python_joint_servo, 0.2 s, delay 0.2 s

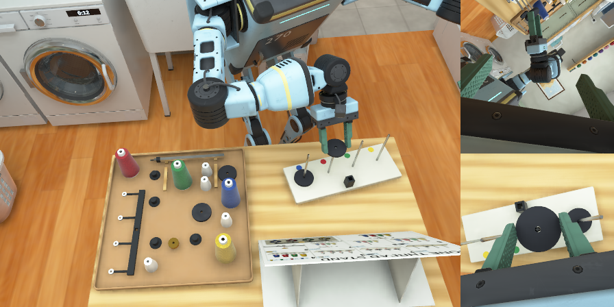R joints 121 31 -87 115 -117 95 94, 535 -117 159, 49 -10 -86, -21 -98 -1, 55. L joints 116 28 -57 41 135 -104 52, 616 184 317, -27 -89 -38, 50 -46 73, 110. Torso joints 379. Base. Camera 954 -587 1008, -52 20 -83, 44 89 -6
right.servo_j([2.112, 0.541, -1.520, 2.000, -2.042, 1.658, 1.633])
right.gripper.move(0.055)
left.servo_j([2.031, 0.485, -1.001, 0.719, 2.355, -1.821, 0.904])
left.gripper.move(0.110)
torso.move(0.379)
base.move(0.000, 0.000, 0.000)

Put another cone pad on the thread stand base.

right.servo_j([1.999, 0.541, -1.628, 1.990, -2.195, 1.562, 1.682])
right.gripper.move(0.045)
left.servo_j([2.030, 0.485, -1.001, 0.718, 2.354, -1.821, 0.903])
